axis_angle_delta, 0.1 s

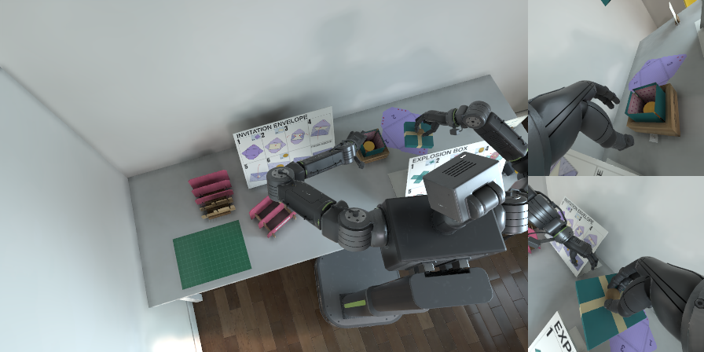R 456 -144 334, -19 29 -94, 82 58 1, 15, tips 12 24 104, 20 50 105, 4 53 104, -8 36 47, -19 35 43. L 502 51 175, 20 -14 -97, -72 65 -24, 56, tips 13 -5 104, 20 -74 105, 5 -74 105, -8 -33 55, -18 -33 50. Base. Camera -131 428 1556, 36 2 -93, -9 -99 -5

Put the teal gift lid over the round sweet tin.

right position: 3.6 5.1 -1.2; rotation: -0.33 -0.33 0.88 5.7; gripper: 0.0; thumb: 0.3 2.8 -1.1; index: -0.2 -1.3 -0.5; middle: 0.0 -1.4 -0.7; ring: 0.0 0.0 0.0; little: 0.0 0.0 0.0
left position: -3.8 6.0 1.0; rotation: -0.72 -0.48 -0.50 7.0; gripper: 5.6; thumb: 0.0 0.0 0.0; index: 0.0 0.0 0.0; middle: 0.0 0.1 0.0; ring: 0.0 0.0 0.0; little: 0.0 0.0 0.1
base: 0.0 0.0 0.0
